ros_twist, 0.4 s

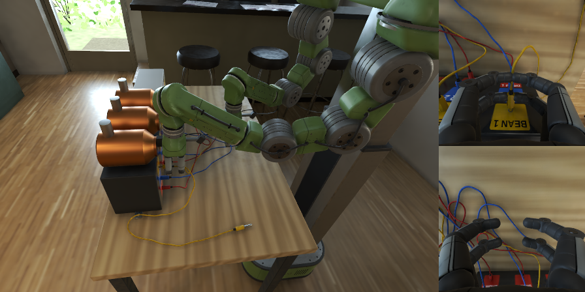R 353 -55 98, -1 0 -100, -2 100 0, 34, tips 19 -25 131, 18 25 131, -18 25 131, -18 -25 131. L 563 113 128, 3 0 -100, -2 100 0, 0, tips 18 5 130, 18 -5 130, -18 -13 128, -18 10 129. Base. Camera 519 620 672, -14 -74 -66, -99 13 6

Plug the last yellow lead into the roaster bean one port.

right_twist: {linear: {x: 0.000, y: 0.000, z: 0.000}, angular: {x: 0.00, y: 0.00, z: 0.00}}
right_gripper: {position: 0.034}
right_thumb: {thumb_x: 0.000, thumb_y: 0.000, thumb_z: 0.000}
right_index: {index_x: 0.000, index_y: 0.000, index_z: 0.000}
right_middle: {middle_x: 0.000, middle_y: 0.000, middle_z: 0.000}
right_ring: {ring_x: 0.000, ring_y: 0.000, ring_z: 0.000}
left_twist: {linear: {x: 0.023, y: 0.003, z: -0.001}, angular: {x: 0.00, y: -0.14, z: 0.00}}
left_gripper: {position: 0.000}
left_thumb: {thumb_x: 0.000, thumb_y: 0.000, thumb_z: 0.000}
left_index: {index_x: 0.000, index_y: 0.000, index_z: 0.000}
left_middle: {middle_x: 0.000, middle_y: 0.000, middle_z: 0.000}
left_ring: {ring_x: 0.000, ring_y: 0.000, ring_z: 0.000}
cmd_vel: {linear: {x: -0.001, y: 0.000}, angular: {z: 0.001}}
